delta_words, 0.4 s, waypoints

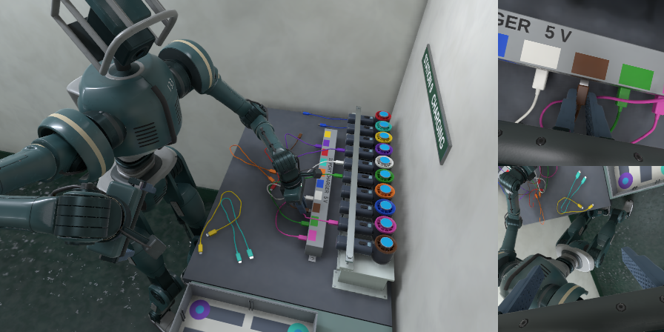R -210 542 420, 4 81 59, -30 57 -76, 110. L 174 969 800, 35 93 -9, -24 0 -97, 14. Base. Camera 1012, -1 69 72, 100 1 0

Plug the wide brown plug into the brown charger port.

L right 13 near 4 tipright 1 close 14 B500500500
